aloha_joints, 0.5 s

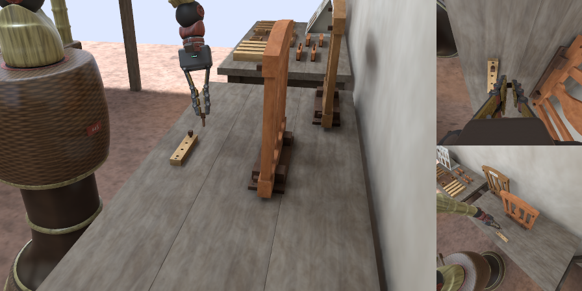R joints -34 6 59 91 -54 34 -28, 482 154 111, 28 -36 -89, 92 37 14, 12. Torso joints 212. Base. Camera 942 -796 553, -35 81 -47, 92 39 -2
[-0.593, 0.111, 1.023, 1.595, -0.944, 0.591, -0.480, 0.09, 0.212, 0.000, 0.000, 0.000]

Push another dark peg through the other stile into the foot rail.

[-0.743, 0.124, 1.300, 1.421, -1.583, 0.778, -0.188, 0.00, 0.212, 0.000, 0.000, 0.000]
